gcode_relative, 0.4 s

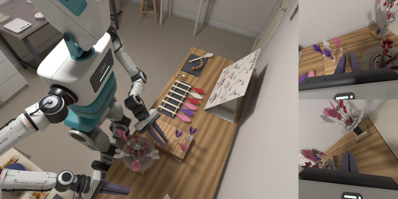R 376 -398 136, 84 20 -50, -30 -59 -75, 4. L 479 -136 141, 71 -31 -63, -44 -90 -4, 18. Base. Camera 516 -488 1006, -18 55 -82, 96 29 -1

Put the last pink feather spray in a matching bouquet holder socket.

T1 G91 G1 X0.0 Y0.0 Z0.0 A0.0 B0.0 C0.0 S6.9
T2 G91 G1 X44.0 Y4.7 Z-26.0 A0.6 B7.0 C13.6 S18.1
